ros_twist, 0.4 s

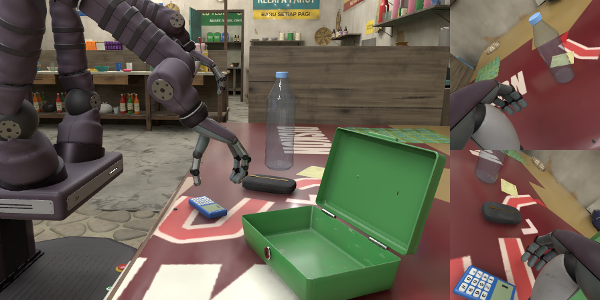R 561 -228 86, 0 0 -100, 89 45 -1, 73, tips 15 -2 140, 21 87 140, 4 86 140, -13 86 136, -27 89 121. L 459 319 244, 0 0 -100, -99 -17 0, 96, tips 15 13 140, 21 -98 141, 4 -98 140, -12 -98 136, -27 -101 121. Camera 654 -1085 348, -8 97 -22, 100 8 0

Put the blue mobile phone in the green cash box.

right_twist: {linear: {x: -0.029, y: 0.032, z: -0.074}, angular: {x: 0.00, y: -0.01, z: 0.20}}
right_gripper: {position: 0.074}
right_thumb: {thumb_x: 0.000, thumb_y: 0.000, thumb_z: 0.000}
right_index: {index_x: 0.000, index_y: 0.000, index_z: 0.000}
right_middle: {middle_x: 0.000, middle_y: 0.000, middle_z: 0.000}
right_ring: {ring_x: 0.000, ring_y: 0.000, ring_z: 0.000}
right_little: {little_x: 0.000, little_y: 0.000, little_z: 0.000}
left_twist: {linear: {x: 0.000, y: 0.000, z: 0.000}, angular: {x: 0.00, y: 0.00, z: 0.00}}
left_gripper: {position: 0.096}
left_thumb: {thumb_x: 0.000, thumb_y: 0.000, thumb_z: 0.000}
left_index: {index_x: 0.000, index_y: 0.000, index_z: 0.000}
left_middle: {middle_x: 0.000, middle_y: 0.000, middle_z: 0.000}
left_ring: {ring_x: 0.000, ring_y: 0.000, ring_z: 0.000}
left_little: {little_x: 0.000, little_y: 0.000, little_z: 0.000}
